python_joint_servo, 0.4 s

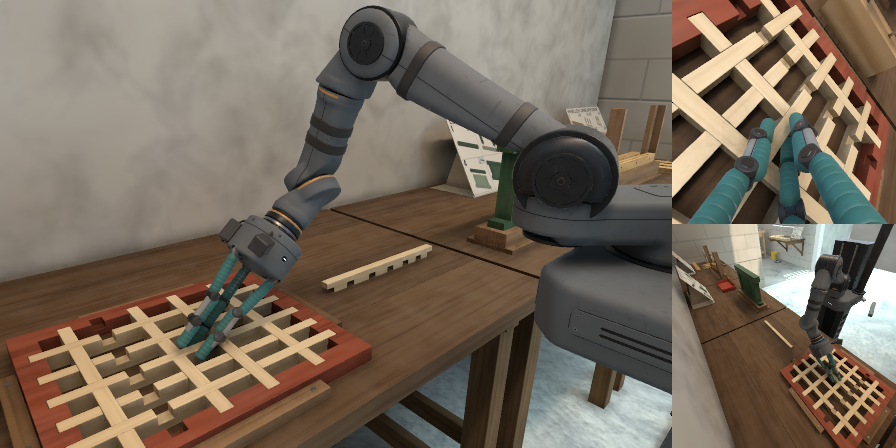R joints -51 34 53 108 -77 -53 130, 502 448 31, 0 74 -67, 0 67 74, 21. Torso joints 715. Base. Camera -51 684 397, 70 -64 -31, -67 -74 1
arm.servo_j([-0.890, 0.589, 0.922, 1.884, -1.349, -0.917, 2.272])
arm.gripper.move(0.021)
torso.move(0.715)
base.move(0.000, 0.000, 0.000)

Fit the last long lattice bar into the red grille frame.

arm.gripper.move(0.031)
